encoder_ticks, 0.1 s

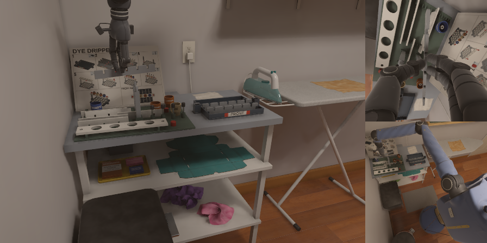R joints 26 95 -45 80 -68 -5 157, 484 -1020 224, 3 -24 -97, 18 -96 24, 0, tips 0 -13 176, 15 10 178, -15 11 177. Torso joints 922. Base. Camera 619 -34 402, -34 -86 -39, -93 37 0
2347,3132,1538,2954,1278,1986,3840,0,0,-13,176,15,10,178,-15,11,177,922,0,0,2048

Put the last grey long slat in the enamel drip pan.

2341,3209,1440,3019,1402,2055,3736,0,0,3,169,15,-2,173,-15,0,173,922,0,0,2049
